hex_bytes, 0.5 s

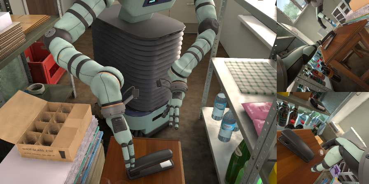R -32 492 433, 5 100 2, 30 0 -95, 70, tips 13 -2 105, 18 80 106, 4 81 105. L 126 551 630, -4 93 -36, 13 36 92, 23, tips 47 -87 63, 22 -118 85, 3 -128 86. Camera 1012, 0 55 83, 100 0 0

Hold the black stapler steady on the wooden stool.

8DB8438228037FB7DE21E800800800800800800800800800801800800800800800B3C800800800800800800800800800
